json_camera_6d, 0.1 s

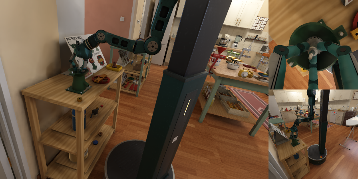R -323 -116 839, -40 77 49, 90 25 34, 19, tips 0 -18 152, 16 9 152, -15 9 152. Base. Camera 438, 15 -89 -43
{"arm": {"position": [-0.323, -0.116, 0.839], "rotation": [-0.142, -0.586, 0.798, 0.904, 0.252, 0.345], "gripper": 0.019, "thumb": [0.000, -0.018, 0.152], "index": [0.016, 0.009, 0.152], "middle": [-0.015, 0.009, 0.152]}, "base": [0.000, 0.000, 0.000]}

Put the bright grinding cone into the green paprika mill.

{"arm": {"position": [-0.323, -0.114, 0.841], "rotation": [-0.142, -0.585, 0.798, 0.905, 0.250, 0.344], "gripper": 0.022, "thumb": [0.000, -0.020, 0.151], "index": [0.016, 0.010, 0.151], "middle": [-0.016, 0.009, 0.151]}, "base": [0.000, 0.000, 0.000]}
